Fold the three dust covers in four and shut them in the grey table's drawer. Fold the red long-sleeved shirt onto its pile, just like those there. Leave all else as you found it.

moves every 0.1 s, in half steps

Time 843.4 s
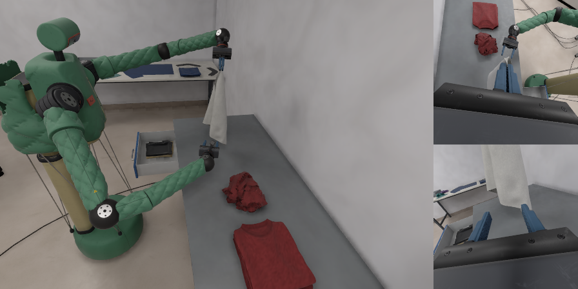C536 R501692520513508599599500486068e398689385 L512599570500569428400500500002e406600670

R435500531500538500500e461492463
R442500532500536500505e477480469
R452500535500536500500
R461498538500534500503
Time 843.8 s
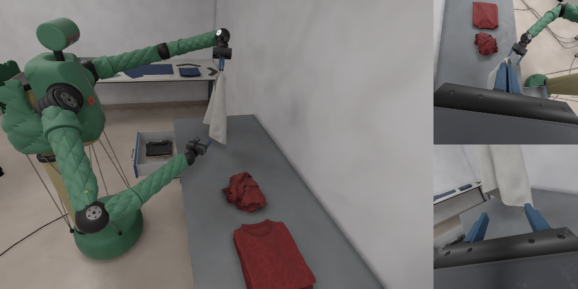C536 R490692527538508592592500461076e392682376 L512599570500569428400500500002e407600669

R474494533501526499500
R484494524500520497500
R491496519500516500500
R491496519500516500500
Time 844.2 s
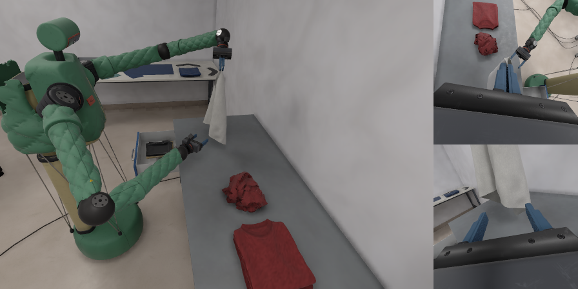C536 R488692531552507585586500448076e400666374 L512599570500569428400500500002e407600669

R491498525500520500504
R489498533500528500500
R487498542499534501503e564484549
R483500543497536500500e561502557
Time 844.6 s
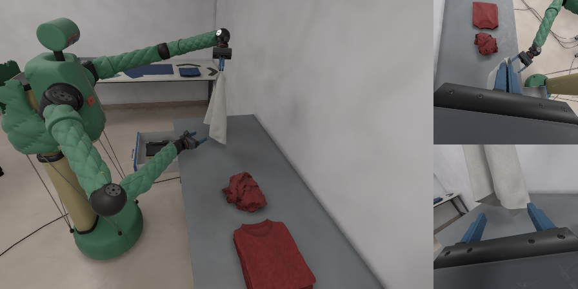C536 R486692538568508573573500432083e410660379 L512599570500569428400500500002e407600669

R484500542497536500503e556520563
R485500540500536500500e551536569
R485500538500534500500
R486498531500528500500
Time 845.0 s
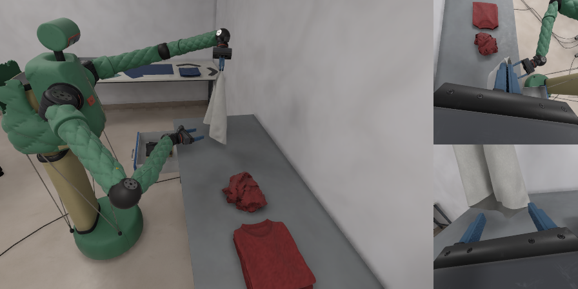C536 R483693545583508555555500417086e420665391 L512599570500569428400500500002e407600669

R490496520500518500500
hold
R496498504500502500503
R497498500
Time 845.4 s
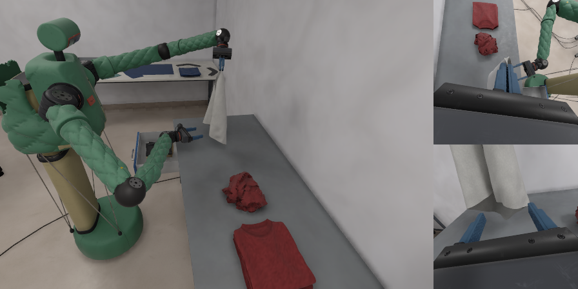C536 R483693547586508550550500414089e422668396 L512599570500569428400500500002e407600669

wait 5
R497498503
hold
hold
R499498501
hold
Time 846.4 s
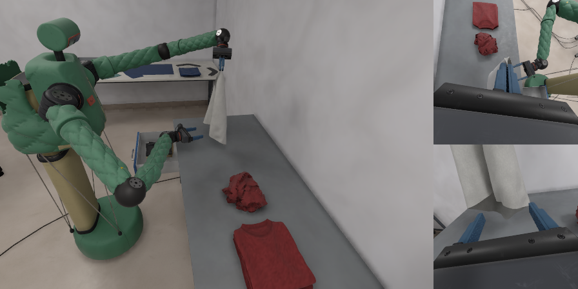C536 R483693547586508550551500414089e422668396 L512599570500569428400500500002e407600669

hold
R509498505
R520500510
R538502515e520498526
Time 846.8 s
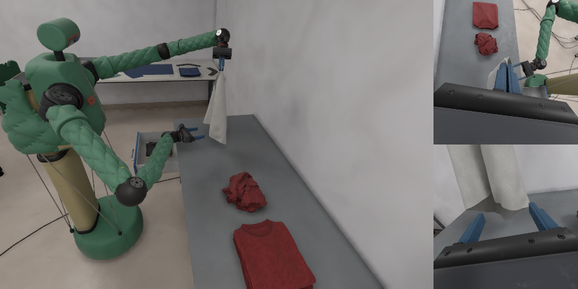C536 R486694548586508550551500414089e423669397 L512599570500569428400500500002e407600669

R549504520
R555504522
R552504525
R551502527e526502540
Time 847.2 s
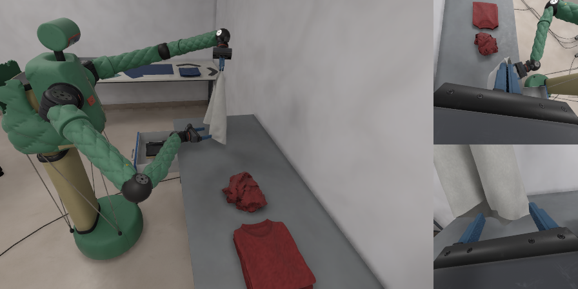C536 R498695553586508551551500414089e427669402 L512599570500569428400500500002e407600669

R547500529e528500541
R539500522e523502537
R527500518
R515498511
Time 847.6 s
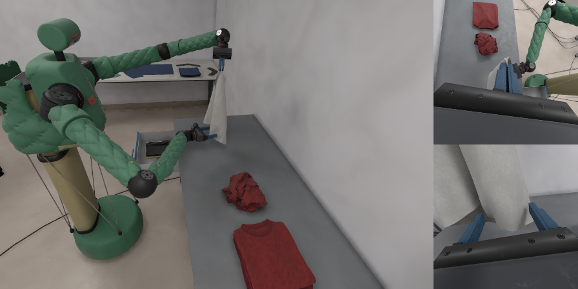C536 R505696557586508550551500414089e430669408 L512599570500569428400500500002e407600669

hold
hold
R496496502500500500485
hold
hold
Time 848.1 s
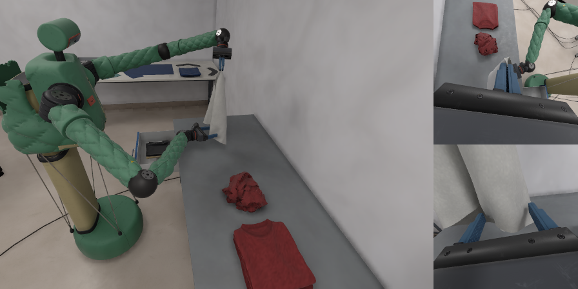C536 R506696557586508550551500414077e431669408 L512599570500569428400500500002e407600669

hold
R497496500499500499490
R497496500499500499490
R497496500500500500495
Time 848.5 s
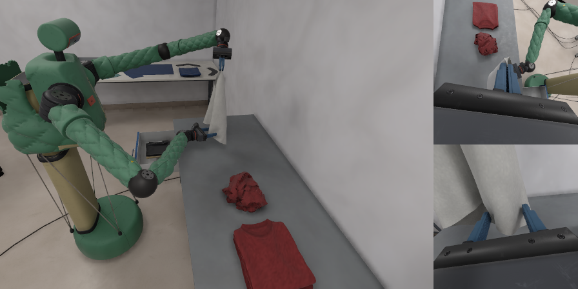C536 R506696557586508550551500414064e431668408 L512599570500569428400500500002e407600669

hold
hold
hold
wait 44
R497496503500500500490
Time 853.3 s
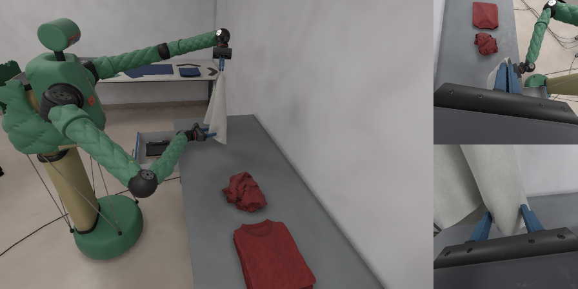C536 R506696557586508550551500414059e431669408 L512599570500569428400500500002e407600669

R497496503500500500490
R497496503500500500490
hold
R497498500499500499495
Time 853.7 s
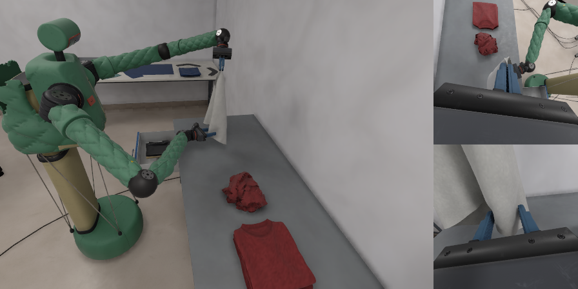C536 R506696557586508550551500414044e431669408 L512599570500569428400500500002e407600669

hold
hold
hold
R497496503500500500490
R497496503500500500490
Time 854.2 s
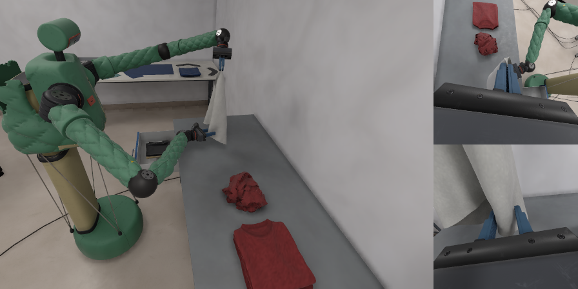C536 R506696557586508550551500414034e431669408 L512599570500569428400500500002e407600669

R496496502500500500495
hold
hold
hold
